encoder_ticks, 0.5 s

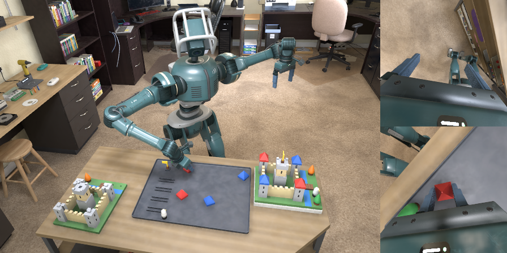R joints 93 77 -118 115 -69 56 -77, 340 -268 22, -9 48 -87, 98 19 0, 39. L joints 120 71 -88 111 -69 115 -135, 358 342 315, 0 0 -100, 0 -100 0, 110. Torso joints 414. Base. Camera 1262 -794 1006, -71 42 -57, 54 84 -5
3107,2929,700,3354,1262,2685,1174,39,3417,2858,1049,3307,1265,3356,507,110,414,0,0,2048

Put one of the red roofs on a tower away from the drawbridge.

3141,2987,729,3371,1270,2738,1201,28,3417,2858,1049,3307,1265,3356,507,110,414,0,0,2048
